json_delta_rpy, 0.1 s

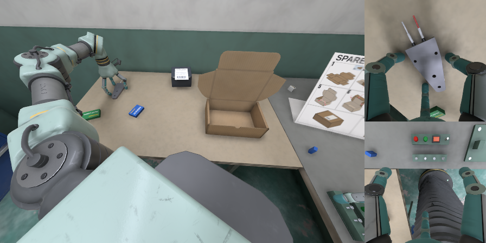R 360 -309 149, 0 0 -100, -100 0 0, 142, tips 0 -82 146, 71 41 147, -71 41 147. L 380 718 15, 0 0 -100, 64 -77 0, 93, tips 0 54 147, 47 -28 147, -47 -27 147. Base. Head 34 52. Camera 86 43 482, 51 34 -79, 56 -83 0

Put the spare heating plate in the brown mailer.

{"left": {"position": {"x": 0.6, "y": -0.3, "z": -0.2}, "grip": 0.61, "thumb": {"thumb_x": 0.0, "thumb_y": -2.0, "thumb_z": 0.4}, "index": {"index_x": -2.6, "index_y": 1.3, "index_z": -0.1}, "middle": {"middle_x": 0.7, "middle_y": 1.2, "middle_z": -0.2}}}
